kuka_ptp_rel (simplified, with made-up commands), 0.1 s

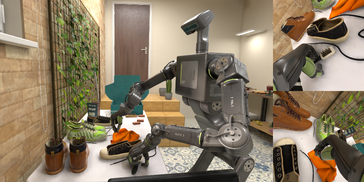R joints 56 27 -80 103 24 -106 112, 474 -130 105, 1 0 -100, 73 -69 1, 0, tips 15 42 124, 24 51 125, 6 50 125, -10 41 60, -21 40 55. L joints 27 37 -65 105 19 -53 35, 410 86 -4, 0 1 -100, -85 53 1, 17, tips 17 -24 107, 17 -69 107, 6 -43 75, -10 -40 66, -21 -39 59. Torso joints 452. Base. Camera 643 811 467, -29 -95 -13, -96 29 2

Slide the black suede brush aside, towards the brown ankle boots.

R: GRIP(0.1)
L: GRIP(10.7)
L: SET_thumb({thumb_x 0.5, thumb_y -2.6, thumb_z 0.1})
L: SET_index({index_x 0.5, index_y 2.5, index_z 0.5})
